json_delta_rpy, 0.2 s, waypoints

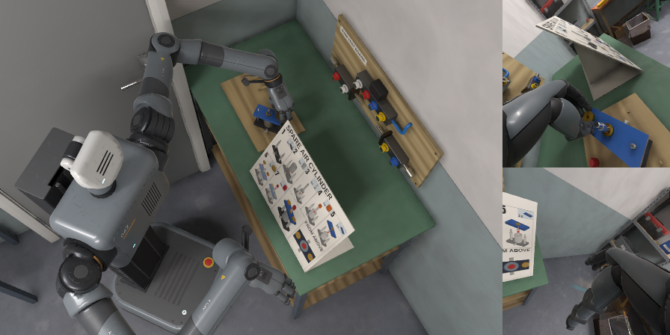R 505 1 296, 0 0 -100, 100 0 0, 96, tips 17 -13 122, 29 106 124, 6 107 125, -18 107 121. L 278 600 111, 1 1 -100, -84 54 0, 18, tips 17 -30 123, 25 -65 125, 6 -64 123, -13 -41 62. Camera 621 -265 1745, -20 35 -91, 91 41 -4

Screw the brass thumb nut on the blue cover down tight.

{"right": {"position": {"x": 0.1, "y": 0.2, "z": 0.0}}, "left": {"position": {"x": -0.1, "y": 0.2, "z": -0.2}, "rotation": {"roll": 0.0, "pitch": 0.5, "yaw": -14.0}, "grip": 0.02, "thumb": {"thumb_x": 1.0, "thumb_y": -12.0, "thumb_z": -3.0}, "index": {"index_x": -1.0, "index_y": 9.0, "index_z": -2.0}, "middle": {"middle_x": 0.0, "middle_y": 4.0, "middle_z": -1.0}, "ring": {"ring_x": 0.0, "ring_y": 0.0, "ring_z": -3.0}}}
